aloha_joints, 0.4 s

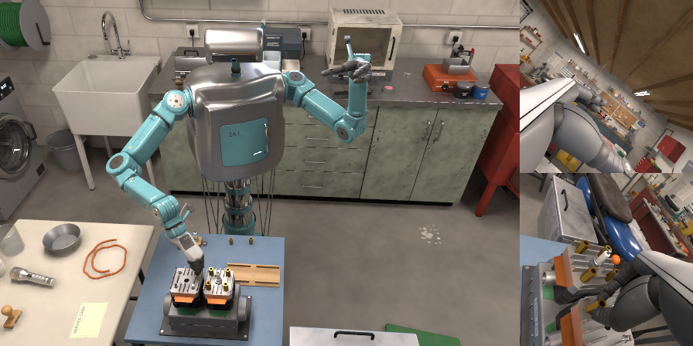R joints 51 53 -47 89 62 -58 6, 558 -321 986, 0 0 -100, 94 35 0, 2, tips 13 34 124, 17 58 125, 7 45 70. L joints 75 22 -5 108 56 -69 85, 512 152 1552, 27 -96 5, -92 -28 -27, 96, tips 15 12 123, 21 -106 124, 4 -106 125. Torso joints 392. Base. Camera 1383 -418 2015, -73 28 -62, 36 93 0
[1.306, 0.383, -0.079, 1.877, 0.972, -1.198, 1.492, 1.00, 0.015, 0.012, 0.123, 0.021, -0.106, 0.124, 0.004, -0.106, 0.125, 0.886, 0.922, -0.829, 1.553, 1.077, -1.014, 0.103, 0.02, 0.013, 0.034, 0.124, 0.017, 0.058, 0.125, 0.007, 0.045, 0.070, 0.392, 0.000, 0.000, 0.000]

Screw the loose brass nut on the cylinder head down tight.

[1.306, 0.383, -0.079, 1.877, 0.971, -1.198, 1.492, 1.00, 0.015, 0.012, 0.123, 0.021, -0.106, 0.124, 0.004, -0.106, 0.125, 0.886, 0.922, -0.829, 1.553, 1.076, -1.015, 0.104, 0.09, 0.015, 0.030, 0.124, 0.015, 0.063, 0.125, 0.007, 0.044, 0.069, 0.392, 0.000, 0.000, 0.000]
